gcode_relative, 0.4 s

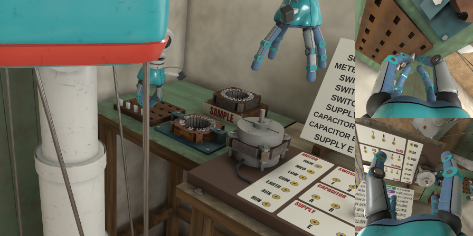R 419 -6 322, 0 0 -100, 0 100 0, 126, tips 0 -73 123, 72 0 123, 0 72 123, -72 0 123. L 251 471 67, -8 18 -98, 49 -85 -20, 21, tips 0 17 123, 17 0 123, 0 -18 123, -17 0 123. Base. Camera -24 -689 534, 28 87 -40, 96 -28 6

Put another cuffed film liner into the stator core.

T2 G91 G1 X-4.6 Y8.4 Z-1.2 A0.4 B0.3 C0.5 S20.3
T2 M100 (index) -1.0 0.0 0.0
T2 M100 (middle) 0.0 0.9 0.1
